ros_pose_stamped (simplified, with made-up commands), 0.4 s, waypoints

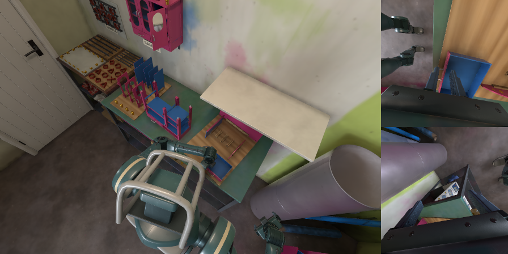R 305 -420 169, 42 0 -91, -85 34 -39, 110. L 402 4 100, 1 -2 -100, 99 -15 1, 26. Base. Camera 10 -93 1234, 43 27 -86, 58 -82 3
right_pose: {position: {x: 0.3049, y: -0.4200, z: 0.1694}, orientation: {x: -0.560, y: 0.801, z: -0.121, w: 0.175}}
right_gripper: {position: 0.1100}
left_pose: {position: {x: 0.4019, y: 0.0041, z: 0.1004}, orientation: {x: 0.758, y: 0.652, z: -0.002, w: 0.011}}
left_gripper: {position: 0.0260}
base: {forward: 0.0000, left: 0.0000, turn_left: 0.000}

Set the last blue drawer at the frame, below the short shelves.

right_pose: {position: {x: 0.3049, y: -0.4201, z: 0.1691}, orientation: {x: -0.560, y: 0.801, z: -0.121, w: 0.176}}
left_pose: {position: {x: 0.4002, y: -0.0401, z: 0.0857}, orientation: {x: 0.760, y: 0.649, z: -0.002, w: 0.000}}
base: {forward: -0.0001, left: 0.0002, turn_left: 0.000}
